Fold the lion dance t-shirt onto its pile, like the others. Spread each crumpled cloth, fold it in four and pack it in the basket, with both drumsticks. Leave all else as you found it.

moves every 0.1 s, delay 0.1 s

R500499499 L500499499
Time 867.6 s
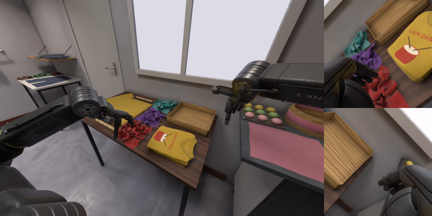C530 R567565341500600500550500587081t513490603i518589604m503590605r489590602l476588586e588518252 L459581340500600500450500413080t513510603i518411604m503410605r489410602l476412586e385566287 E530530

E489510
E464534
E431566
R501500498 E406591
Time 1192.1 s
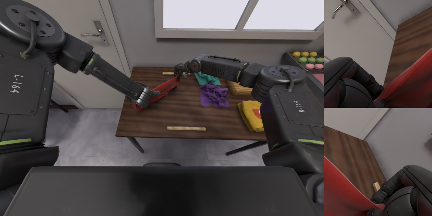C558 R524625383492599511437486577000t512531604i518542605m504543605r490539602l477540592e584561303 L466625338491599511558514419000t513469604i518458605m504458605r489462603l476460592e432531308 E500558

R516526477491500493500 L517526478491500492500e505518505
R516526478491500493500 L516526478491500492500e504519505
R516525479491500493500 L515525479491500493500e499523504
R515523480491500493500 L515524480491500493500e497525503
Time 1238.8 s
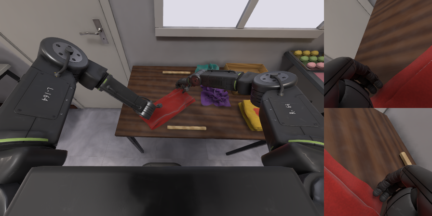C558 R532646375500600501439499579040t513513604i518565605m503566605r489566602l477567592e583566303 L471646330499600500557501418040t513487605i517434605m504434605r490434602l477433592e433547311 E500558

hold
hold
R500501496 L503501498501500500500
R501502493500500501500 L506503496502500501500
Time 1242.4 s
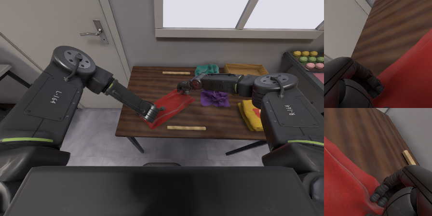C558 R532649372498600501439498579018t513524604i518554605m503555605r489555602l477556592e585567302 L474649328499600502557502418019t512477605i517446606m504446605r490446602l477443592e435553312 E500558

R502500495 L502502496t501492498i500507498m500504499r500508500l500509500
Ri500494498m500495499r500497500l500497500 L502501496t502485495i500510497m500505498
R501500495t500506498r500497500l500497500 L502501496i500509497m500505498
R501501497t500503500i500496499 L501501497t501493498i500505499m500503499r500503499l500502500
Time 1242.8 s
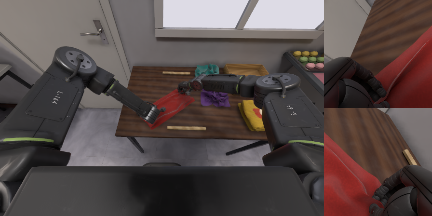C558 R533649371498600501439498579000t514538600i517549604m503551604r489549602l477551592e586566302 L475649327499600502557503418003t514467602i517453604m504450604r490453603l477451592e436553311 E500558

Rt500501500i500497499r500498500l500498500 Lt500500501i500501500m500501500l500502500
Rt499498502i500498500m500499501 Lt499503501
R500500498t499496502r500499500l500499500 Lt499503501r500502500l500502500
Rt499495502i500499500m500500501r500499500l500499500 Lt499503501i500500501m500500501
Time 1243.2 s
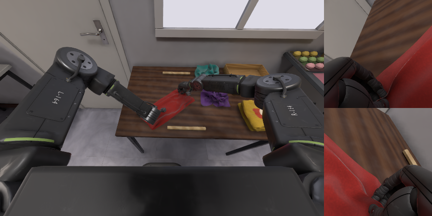C558 R533649371498600502439498579001t514536602i517549604m503550604r489547602l477549592e586566301 L475649327499600503557503418002t514467602i517454604m504451604r490455602l477453592e436554312 E500558

Rr500498500l500498500 Lt499504501i500499501
Rt500497501 Ll500501500
Rt500496501 Lr500501500
Ri500501501
Lt499504501
Rt500497501
hold
Rt500497501
Rt500499501 Lt500502501m500501500
Rt500503499i500498499m500499499 Lt500497499i500503499m500502499
R500499499t501509497i500495498m501497499 L500499499t501492498i500506498m500503499
Rt501511496i500494498m501496499r500499500l500499500 Lt501490497i500506498m500503499
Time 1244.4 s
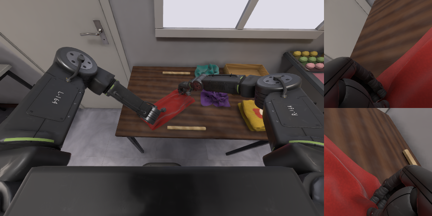C558 R533649371498600501439498579004t513533603i517548605m503550605r489545602l477547592e586566301 L475649327499600502557503418003t513469603i517454605m504452605r490457602l477455592e436554312 E500558

Li500506498l500501500
Lt501491497m500503499r500501500
R499499498i500494498 Li499507498l500502500
Rr500499500l500499500 Lm500504499
Rt501508497m500499500 Lr500501500
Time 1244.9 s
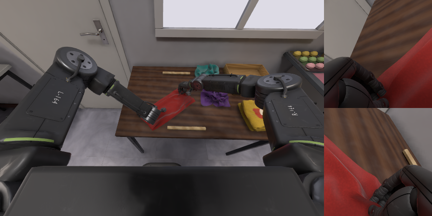C558 R534649371498600501439498579000t513536602i518547605m504547604r489544602l477546592e586566301 L475649327498600502557503418000t514466603i518455605m503453605r490458602l477456592e436553311 E500558

Lt501490497i499507497r500501500
Li500508497l500501500
Ri499493498m500498499 Lm500504498r500501500
Lt501489496r500501500
R499498499t501508497 L499499499r500502500l500501500
R499495499501500500500r500499500l500499500 L499496500
R498491500502500500500t501509497 L498492501501500501500r500501500
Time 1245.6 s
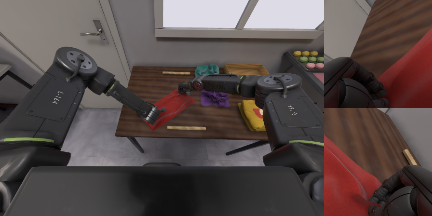C558 R533649371498600501439498579000t513536602i518547605m504546604r489543602l477545592e586566301 L475649327498600502557503418000t514466603i518455605m503454605r489460602l477458592e436553311 E500558

R498488501503500501500 L497489502502500501500
R497488501504500502500i500492497 L497488502503500502500
R496490502505500503500 L496490503504500503500e506491500
R495492503505500504500m500498500 L496492504505500504500e511489502
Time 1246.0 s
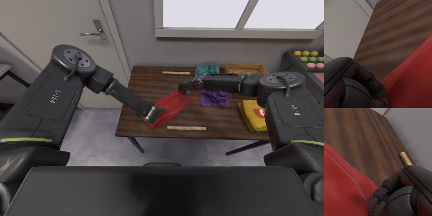C558 R533647371498600504439495579000t513537603i518547605m504546604r489543602l477544592e587565301 L475647327498600504557505418000t514466603i518455605m503454605r489461602l477459592e436552311 E500558

R495494503506500505500i499492497 L496494505506500504500e517488501
R495495504506500505500r500499500 L495495506507500505500e521489502
R494498505506500505500t501509496l500499500 L494498506507500505500e521492501
R493498506506500505500 L494499507506500505500e517493501
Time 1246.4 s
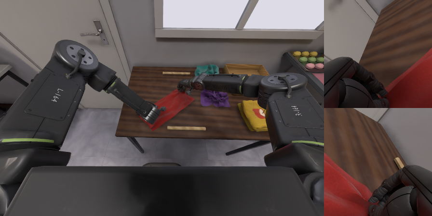C558 R532645373494599509439489579000t513537603i518547605m504545604r489542602l477544592e588566300 L473645329494599509557510418000t514466603i518455605m503454605r489461602l477459592e440549312 E500558

R493503506505500504500 L493502507505500504500e515500500
R493504506505500503500e493509502 L493503507504500503500e509501501
R495504504 L495504505503500502500
R496502502
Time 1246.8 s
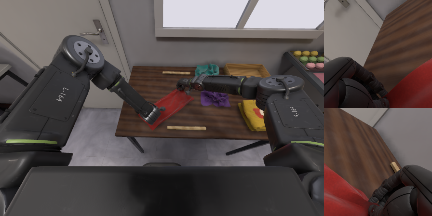C558 R530645376489598515440481578000t513537603i518547605m504545604r489542602l477543592e587567300 L471644332489598515556519419000t514466603i518455605m503454605r489461602l477459592e444546312 E500558

hold
hold
hold
R500495498500500501500 L500495498
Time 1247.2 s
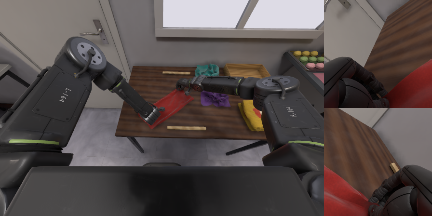C558 R529646377488598516440480577000t513537603i518547605m504545604r489542602l477543592e586568301 L471646333488598517556520420000t514466603i518455605m503454605r489461602l477459592e445547312 E500558

R500490497 L500491498501500500500e502491500
R501485496 L501486496e505486499
R502482494 L502484495e505482499
R502483493 L503484494e507484498
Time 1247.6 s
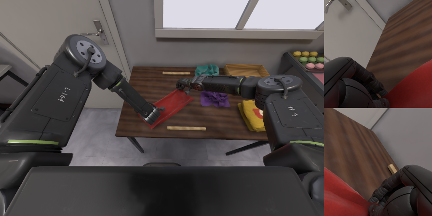C558 R530644376487598516440479577000t513537603i518547605m504545604r489542602l477543592e587567300 L471644332488598517556521420000t514466603i518455605m503454605r489461602l477459592e446546312 E500558

R503484493 L503485495e506485498
L502489496e503490499
R500493496 Le503495499
hold
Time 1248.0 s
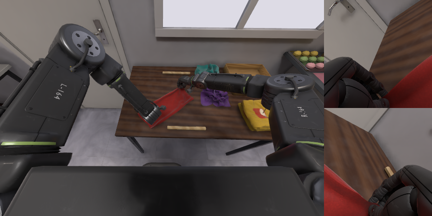C558 R530639375487598516440479577000t513537603i518547605m504545604r489542602l477543592e590565299 L472639331488598517556521420000t514466603i518455605m503454605r489461602l477459592e447541311 E500558

hold
R499499498
hold
hold
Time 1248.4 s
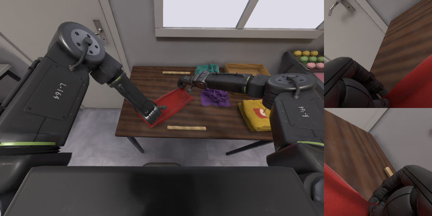C558 R530638375487598516440479577000t513537603i518547605m504545604r489542602l477543592e591564299 L472638331488598517556521420000t514466603i518455605m503454605r489461602l477459592e448540311 E500558

hold
hold
R499499498
hold
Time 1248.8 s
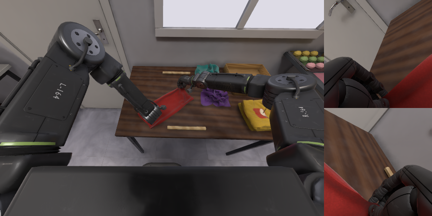C558 R530638375487598516440479577000t513537603i518547605m504545604r489542602l477543592e591564299 L472638331488598517556521420000t514466603i518455605m503454605r489461602l477459592e448540311 E500558

hold
Lm501504499
hold
hold
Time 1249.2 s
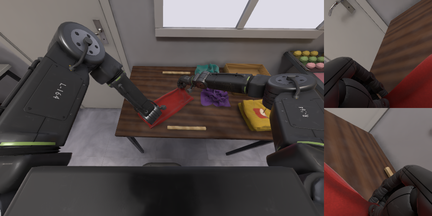C558 R530638375487598516440479577000t513537603i518547605m504545604r489542602l477543592e591564299 L472638331488598517556521420000t514466603i518455605m503454605r489461602l477459592e448540311 E500558

Li499509497
hold
Lm500505498
Lt501488496l500501500
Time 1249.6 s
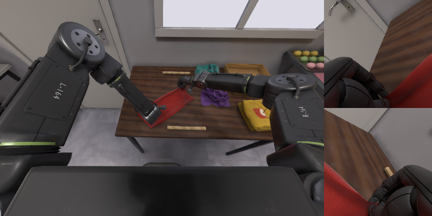C558 R530638375487598516440479577000t513537603i518547605m504545604r489542602l477543592e591564299 L472638331488598517556521420000t514467604i519456605m503455605r489461602l477459592e448540311 E500558

Lr500501500
Lt501487495
hold
Li498509497
R499502498 L500502499
R500505497 L500506498
R501509496 L501510497m501505498l500501500
R502512494 L502512496i499510496
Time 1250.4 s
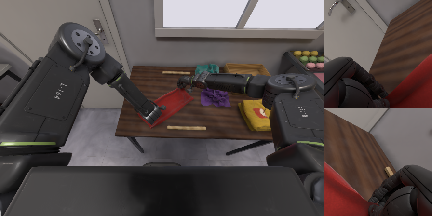C558 R530639375487598516440479577000t513537603i518547605m504545604r489542602l477543592e591565299 L472639331488598517556521420000t514467604i518456606m503455605r489461602l477460592e448540311 E500558

R504513492 L505513493e510513501
R506513489 L507513490e515512500
R508512487 L509511489e516509500
R509511486 L510510488499500499500e514507500
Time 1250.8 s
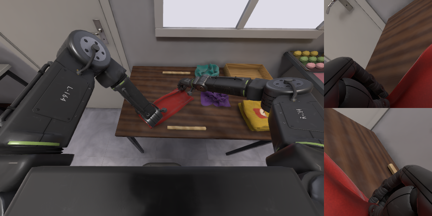C558 R531642373487598516440479577000t513537603i518547605m504545604r489542602l477543592e592567298 L473642329488598517556521420000t514467604i518456606m504456605r489461602l477460592e450544312 E500558

R508508487 L509507489e514507499
R507507488 L508506490
R505504491 L506504492499500500500
hold
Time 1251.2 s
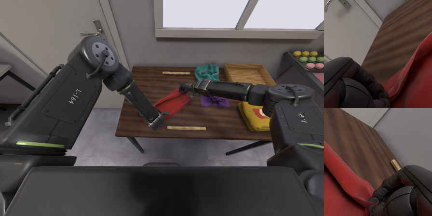C558 R534646370487598516440479577000t513537603i518547605m504545604r489542602l477543592e595571295 L476646326489598517556520420000t514467604i518456606m504456605r489461602l477461592e454547311 E500558

hold
hold
hold
L499500499
hold
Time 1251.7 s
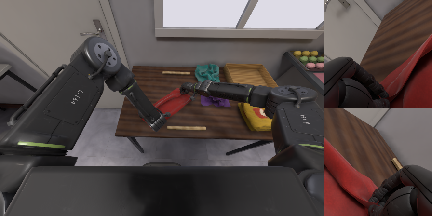C558 R535647368487598516440479577000t513537603i518547605m504545604r489542602l477543592e596571294 L477646325488598516556520420000t514467604i518456606m504456605r489461602l477461592e456547311 E500558

R497498500499500499500 L497499500499500499500
R495496503498500498500 L494497502498500498500
R492495507495500496500 L491495506496500497500e477493502
R490494510494500494500e478482519 L489494510494500495500e469493501
R488493513492501493500e474486519 L487495513493500494500e463494500
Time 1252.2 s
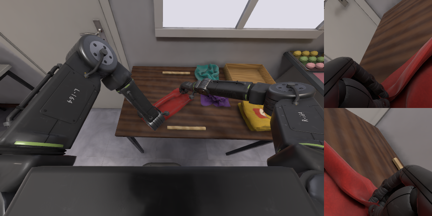C558 R534646370489598513440483578000t513537603i518547605m504545604r489542602l477543592e594569296 L476646326490599513557516419000t514467604i518456606m504456605r489461602l477461592e453546312 E500558

R487495514491501492500 L486497515492500493500e462496499
R487497515491500492500 L487499515491501493500e462499498
R486500514491500493500 L487501515491501493500e462502497
R487502513492500494500 L488503513492500494500e467504497
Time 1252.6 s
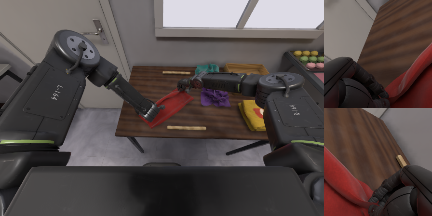C558 R532645374496600506439493579000t513537603i518547605m504545604r489542602l477543592e587565301 L473645330496600506557507418000t514467604i518456606m504456605r489461602l477461592e442544312 E500558

R488506511493500494500 L489506511493500495500e472507497
R492506507495500496500 L492506508495500496500e481507498
Le487507498
hold
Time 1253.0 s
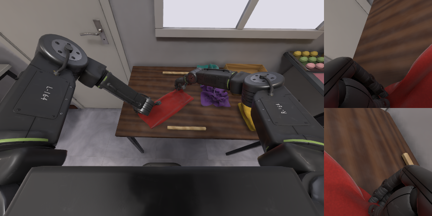C558 R528647377502600497439504579000t513537603i518547605m504545604r489542602l477543592e578568304 L470647333502600497557497418000t514467604i518456606m504456605r489461602l477461592e434546311 E500558

hold
R500499499
hold
hold
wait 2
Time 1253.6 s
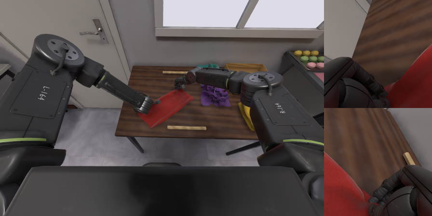C558 R528646378503600496439504579000t513537603i518547605m504545604r489542602l477543592e577568305 L470646334503600497557496418000t514467604i518456606m504456605r489461602l477461592e432546310 E500558

hold
R500499499
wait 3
R499499499t501508497i499493497m500499499r500501500l499501500 L499500500t500488496i499508497m500503499r500499500l500498500
R499499500t500497500i499501499m500506500r499508501l498509501 L498500501t499499499i500498499m499495500r499490502l498491501e494506499
R498499501t500483502i500513501m500512501r500515501l498517501 L498500502t498513500i500485500m500486500r499481502l498477501e492507499
R497499502t500476502i500517500m500516501r500523501l500519500 L497500502t498520501i500481500m500482500r500476500l500477500e489510498
R496499502i500516501m500513501r501517499 L497499503t499519501i500484500m500487500
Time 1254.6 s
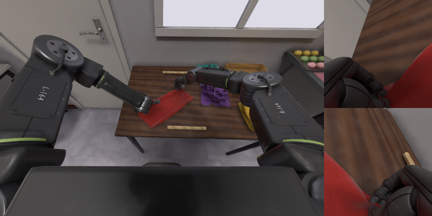C558 R528646378503600496439504579000t513536602i518548605m504548604r489546603l476548593e576568305 L469646334503600497557496418000t514467604i518454606m503453605r489456603l475455593e430546310 E500558

R497500502m500510500l501508499 L497500503i500490499m500490500
R497499502i500503500r500503499l501505499 L497499503m500495500r501496499l501495499
R497499502 L497499503i500498500
R497499502 L497499502
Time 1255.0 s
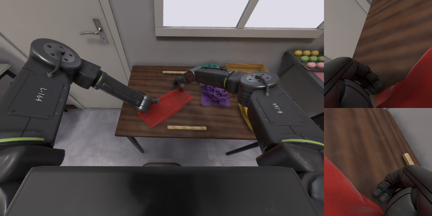C558 R527646379503600496439505579039t513514604i518566606m504565605r490566602l477566592e575569305 L469646335503600497557496418039t513487605i518435605m503435605r489435602l476434592e428548310 E500558

R497499502 L497499502
R497499502 L497499502
R497499502 L498499503e494505499
hold
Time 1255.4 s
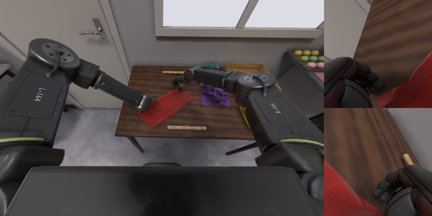C558 R526646380503600496439505579040t513513604i518566606m504566605r489566602l477567592e573569306 L468646336503600497557496418040t512487604i518435605m503434605r490434602l477432592e428548310 E500558

L499500501
hold
hold
hold
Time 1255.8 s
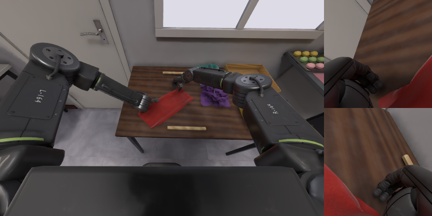C558 R526648381503600496439505579040t513513604i518566606m504566605r489566602l477568592e572571306 L467647337503600497557496418040t512487604i518435605m503434605r490434602l477432592e426550309 E500558

R501491497501500500500t500498500i500502500m500502500r500503500l500503500 L500488499500502500500t500502500i500498500m500498500r500497500l500498500
R502483496502501501500t500492500i500508500m500508500r500508500l500508500 L501478500501505501500t500508500i500492500m500492500r500492500l500492500
R503476494503502502500t500490500i500509500m500509500r500510500l500509499 L502472501501507501500t500509500i500490500m500490500r500490500l500491499
R503474493503503503500l500505499 L503474501501510501500
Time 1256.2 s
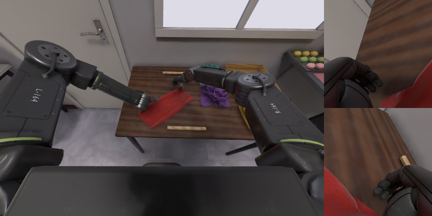C558 R526646381503600497439504579045t513511604i518568606m504569605r489569602l477572592e573569306 L467645337503600497556496417045t512490605i518432606m503432605r490431602l476428592e425548309 E500558

R503477492502504502500l500502499e515478499 L504479503501511501500e497482498
R502482490501505501500 L504485503500514500500
R501486489500507500500i500501500l500501500 L505489505500515500500e493493497
R501489486500509500500 L507491505501517500500e488501496
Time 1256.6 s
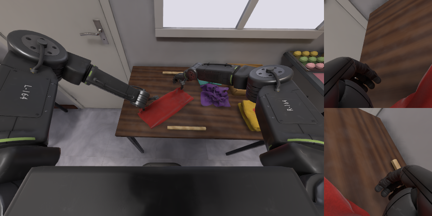C558 R527639379500600500443500582060t513503604i518575606m504575605r489576602l477577591e579562305 L468638338501600498544497410059t512496605i518424605m503424605r490424602l477424591e424543308 E500558

R501490484500511500500 L509492505501519500500e484507495
R501491481500513500500 L511492506501521500500e484510495
R501492479500514500500 L512493507501523500500e482511494
R501493477500516500500 L513493508501524500500e483513494
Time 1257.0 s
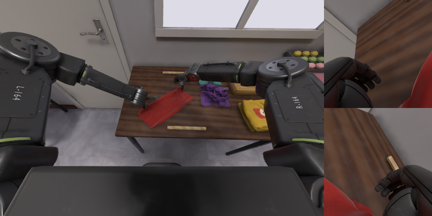C558 R527636375501600500453500588060t513503604i518576606m504575605r489576602l477578591e582556305 L471635340501600498526498403059t512497605i518424605m503424605r490424602l477424591e420543307 E500558

R501493475500518500500 L515495508501525500500e483516494
R500493474500520501500 L516495509501526500500e484518494
R500494473500521501500 L517495510502527500500e485518494
R500495473500521500500 L517496510502528500500e493510497
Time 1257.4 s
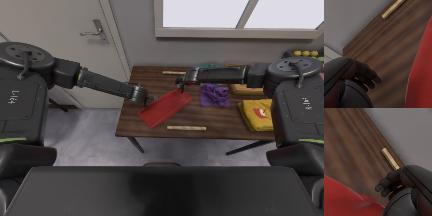C558 R528634367500600500470500595060t513503604i518576606m504575605r489576602l477578591e586555303 L476634343500600498500498400059t512497605i518424605m503424605r490424602l477424591e415547305 E500558

R500496473500521500500 L518497510501528499500
R501497474500520500500 L518497510501528499500
R501498474500520500500 L519498509501527499500
R500499475500519500500 L518499509501527499500
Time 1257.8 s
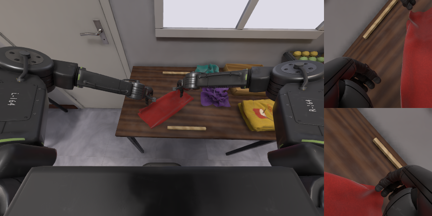C558 R528633360500600500491500600060t513503604i518576606m504575605r489576602l477578591e589556301 L481633346499600500471500404059t512497605i518424605m503424605r490424602l477424591e413549305 E500558

R497500476500519500500e495504502 L517500509500526500500e509499503
R495501476500518500500e492504504 L517502509500526500500e509500504
R493503477500517500500 L517503509500525500500e512500505
R492505477500517499500 L517504509500525499500e515499506
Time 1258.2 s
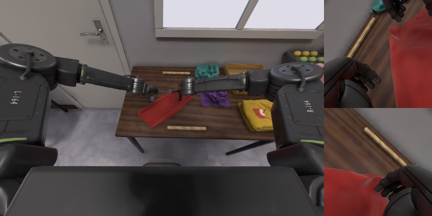C558 R527633352500600500511500599060t513503604i518576606m504575605r489576602l477578591e589557301 L487634349499600500445499416059t512497605i518424605m503424605r490424602l477424591e415548306 E500558

R490506478500516499500e483504508 L516505509500524499500e519499507
R489507478500516500500e478499510 L517505508500523499500e522497507
R488507479500515500500e475494512 L516506508500522500500e525498509
R488507480500515500500e473493512 L516506508501521500500e524502508
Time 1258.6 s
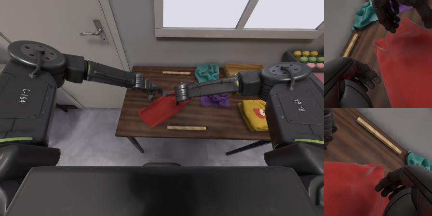C558 R524635346500600500528500596060t513503604i518576606m504575605r489576602l477578591e584559303 L492635352499600499426499433059t512497605i518424605m503424605r490424602l477424591e420547307 E500558

R488507481499514499500e471491512 L515507508501520500500e515514506
R489507482499513499500e471493511 L515507508501519499500e505530501
R489508483499512499500e473495509 L513507506501518499500
R489508485500511500500e473496508 L512507505500517499500
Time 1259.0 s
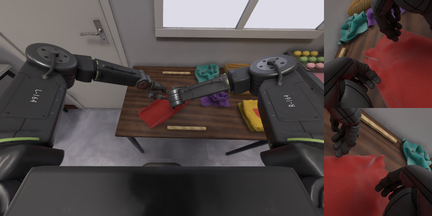C558 R520637340500600500542500591060t513503604i518576606m504575605r489576602l477578591e576556307 L496638355499600500414499449059t512497605i518424605m503424605r490424602l477424591e425550309 E500558

R490507487500510500500e475494507 L510507503500515499500
R492506488500509500500e477493506 L509507503500513499500
hold
L504502501501505500500
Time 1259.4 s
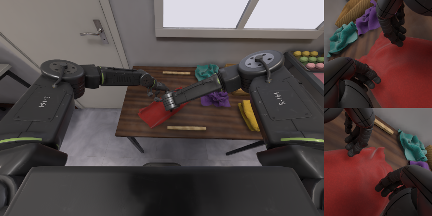C558 R518640337500600500551500586060t513503604i518576606m504575605r489576602l477578591e569555309 L500640357500600500407500463059t512497605i518424605m503424605r490424602l477424591e426560309 E500558

hold
hold
hold
hold
